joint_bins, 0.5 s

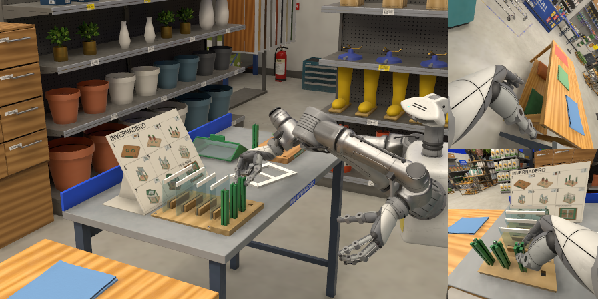R joints 88 23 -46 88 -133 84 -76, 653 177 126, 18 62 -77, 96 -29 -1, 4, tips 16 36 133, 18 65 134, 7 47 75, -11 44 66. L joints 119 36 78 143 -74 -102 -17, 283 546 156, 93 3 -36, 19 -88 43, 104, tips 9 10 133, 25 -112 135, 6 -113 135, -11 -113 131. Torso joints 443. Base. Camera 170 1956 865, 28 -91 -32, -96 -29 -1

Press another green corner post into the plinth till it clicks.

134 140 141 130 141 138 117 0 128 128 129 128 128 128 128 128 124 128 130 124 128 128 128 128 128 128 127 255 128 128 128 128 128 128 128 128 128 128 128 128 129 128 128 128
